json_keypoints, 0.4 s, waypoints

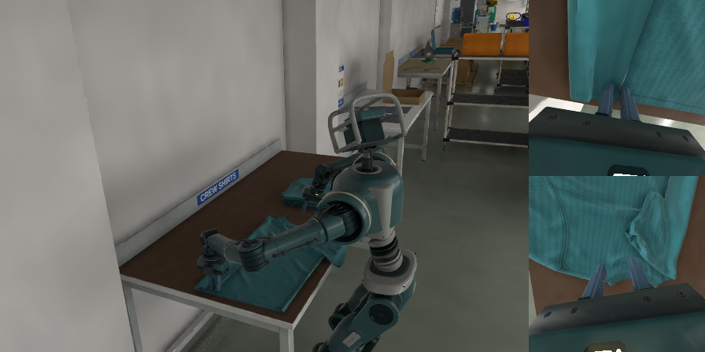R 344 -231 906, 25 24 -94, 90 30 32, 40. L 514 309 821, 0 0 -100, -100 0 0, 14. Base. Camera -334 1490 1829, 43 -83 -37, -89 -44 -5
{"right": {"points": [313.6, -260.0, 1018.7, 317.0, -240.1, 896.7, 370.6, -222.1, 915.7]}, "left": {"points": [514.0, 309.0, 940.7, 497.5, 309.1, 820.6, 531.2, 309.1, 820.7]}, "base": [0.0, 0.0, 0.000]}

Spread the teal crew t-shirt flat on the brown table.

{"right": {"points": [313.7, -260.0, 1018.7, 317.1, -240.1, 896.7, 370.6, -222.1, 915.7]}, "left": {"points": [513.0, 308.9, 940.6, 499.9, 309.0, 820.6, 526.5, 309.1, 820.7]}, "base": [-0.2, -0.2, 0.000]}
